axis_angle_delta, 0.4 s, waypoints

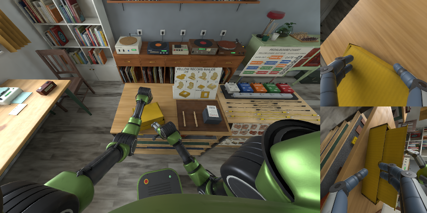R 458 -34 73, 68 40 -61, 53 31 79, 25, tips 0 -21 146, 12 20 147, -12 21 147. L 677 41 81, 10 42 -90, 54 -78 -30, 92, tips 0 54 145, 12 -53 147, -12 -56 146. Base. Head -10 54. Camera 105 -14 834, 58 -10 -81, -17 -99 0

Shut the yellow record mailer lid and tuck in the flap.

right position: 1.9 -4.3 2.6; rotation: 0.02 0.07 -1.00 7.8; gripper: 3.2; thumb: 0.0 -0.4 0.0; index: 0.0 0.4 0.0; middle: 0.0 0.3 0.0
left position: -0.6 0.0 1.5; rotation: -0.82 -0.53 -0.21 1.6; gripper: 8.8; thumb: 0.0 -0.1 0.0; index: 0.0 -0.1 0.0; middle: 0.0 0.8 0.2
